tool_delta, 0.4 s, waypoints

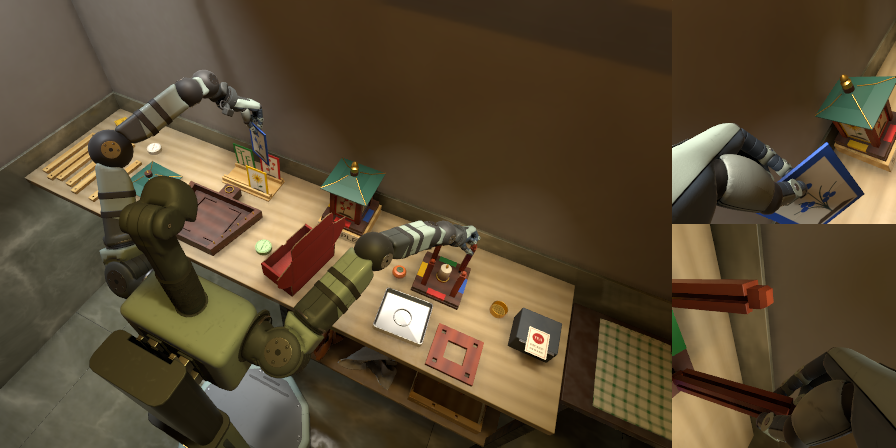R 464 1038 716, 58 78 -25, 42 -2 91, 7, tips 13 25 105, 13 52 106, 6 37 60, -8 34 53. L -209 773 947, 16 98 -14, -75 3 -67, 0, tips 13 -33 105, 14 -46 105, 6 -36 59, -8 -34 53. Base. Camera 1204, 3 79 61, 100 -3 0

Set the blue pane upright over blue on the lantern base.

R508499510499500501493t500504499i500496499m500500501r500500501 L500500500t499497499i500502500m500500500r500500501 B500500500
